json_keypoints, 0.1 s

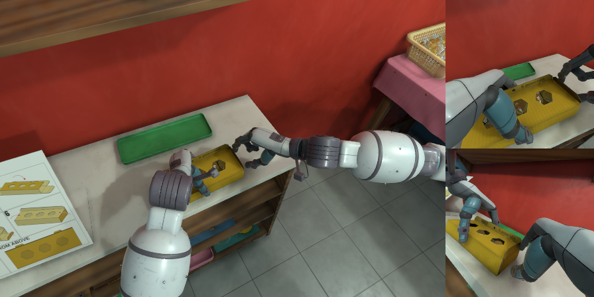R 799 -80 48, 36 43 -83, 83 25 49, 27, tips 21 25 154, 22 89 154, 9 54 93. L 813 78 41, 0 -35 -94, -100 9 -4, 104, tips 21 3 153, 29 -129 153, 5 -113 155. Base. Camera 397 222 782, 51 -29 -81, -51 -86 -1
{"right": {"points": [755.4, -131.5, 147.7, 779.0, -86.0, 36.7, 818.1, -74.2, 59.7], "thumb": [21.5, 24.6, 153.5], "index": [22.0, 89.4, 154.3], "middle": [8.7, 54.4, 93.0]}, "left": {"points": [812.4, 119.2, 153.6, 751.1, 83.1, 38.8, 874.5, 72.1, 43.3], "thumb": [20.8, 3.3, 152.7], "index": [28.7, -129.4, 153.5], "middle": [5.4, -112.8, 155.0]}, "base": [0.0, 0.0, 0.000]}

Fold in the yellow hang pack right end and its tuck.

{"right": {"points": [765.7, -132.8, 153.4, 782.7, -86.1, 41.8, 818.1, -67.5, 64.4], "thumb": [21.7, 25.9, 153.5], "index": [21.5, 89.7, 154.5], "middle": [8.7, 54.4, 92.8]}, "left": {"points": [812.4, 117.3, 149.8, 758.1, 80.6, 35.5, 866.3, 71.1, 38.8], "thumb": [24.8, -25.3, 153.8], "index": [28.4, -122.1, 155.3], "middle": [6.0, -107.1, 154.8]}, "base": [0.0, 0.1, 0.000]}
